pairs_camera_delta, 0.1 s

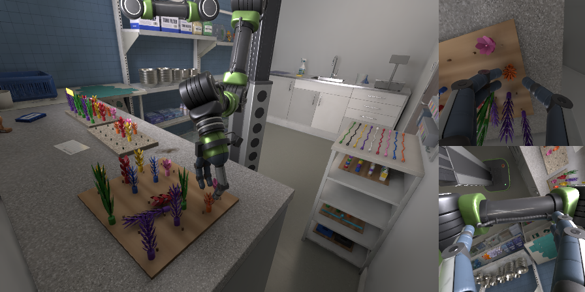R -228 -777 1012, -6 89 45, -91 14 -39, 126, tips 0 -75 146, 12 74 147, -12 74 147. L -21 105 512, -6 89 45, 51 41 -75, 34, tips 0 26 145, 12 -25 147, -12 -25 147. Base. Camera 1324, 6 -89 -45

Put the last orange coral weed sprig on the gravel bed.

R: position x=+0 y=+0 z=+0 rotation rx=-0.1 ry=+0.0 rz=+0.0 | L: position x=-1 y=-1 z=+0 grip=-1 thumb thumb_x=+0 thumb_y=+0 thumb_z=+0 index index_x=+0 index_y=+0 index_z=+0 middle middle_x=+0 middle_y=+0 middle_z=+0 | base forward=+0 left=+0 turn_left=+0.0
